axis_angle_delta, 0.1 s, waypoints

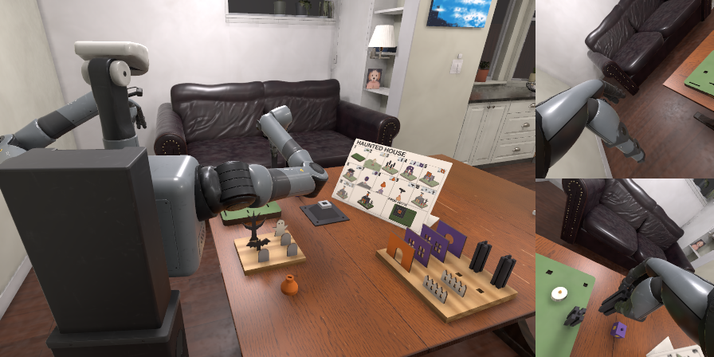R 701 -373 226, 4 0 -100, 100 -2 4, 19, tips 17 29 123, 25 65 125, 6 65 124, -14 43 56. L 583 167 372, 0 0 -100, -100 0 0, 96, tips 17 13 122, 29 -106 123, 6 -107 125, -18 -107 121. Base. Camera -544 -260 673, 91 -6 -42, -6 -100 1

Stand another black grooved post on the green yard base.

right position: 2.3 2.1 -0.8; rotation: 0.03 -0.38 -0.93 1.4; gripper: 0.5; thumb: 0.5 3.5 -1.6; index: -0.2 -1.8 -0.7; middle: 0.0 -1.6 -0.7; ring: 0.0 0.0 0.0
left position: 0.0 0.0 0.0; rotation: -0.88 0.42 -0.22 0.1
base: 0.0 0.0 0.0
